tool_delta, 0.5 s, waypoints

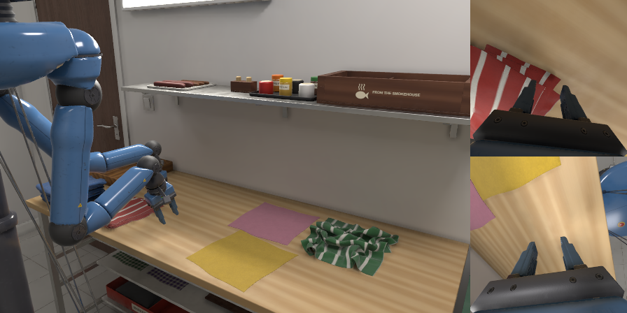R -252 616 1251, 18 94 29, -73 33 -60, 48. L -360 678 1561, 0 100 0, 94 0 -33, 49. Base. Camera 724, -1 30 95, 100 2 0

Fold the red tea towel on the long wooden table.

L471510496500500433497 B500500500
